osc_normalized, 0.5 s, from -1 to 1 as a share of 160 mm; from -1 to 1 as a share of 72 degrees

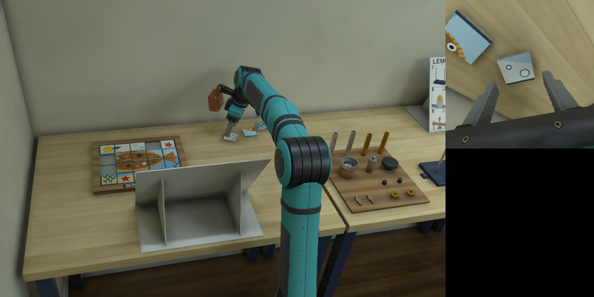R 833 136 46, 7 18 -98, -93 36 1, 65. Base. Camera -539 313 1010, 79 -9 -61, -6 -100 7

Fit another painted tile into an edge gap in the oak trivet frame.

[0.003, -0.004, -0.011, 0.000, 0.000, 0.000, -0.18, 0.000, 0.000, 0.000]
